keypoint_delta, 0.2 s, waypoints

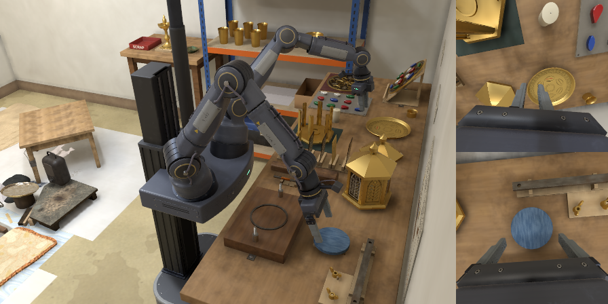R 240 902 949, 31 94 -15, -43 -1 -91, 110. L 534 841 1605, 16 99 -5, 65 -6 76, 24. Base. Camera 971, -3 54 84, 100 6 0

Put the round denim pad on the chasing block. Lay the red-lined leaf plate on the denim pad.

R500500500 L529525492497502495478503518 B500500500
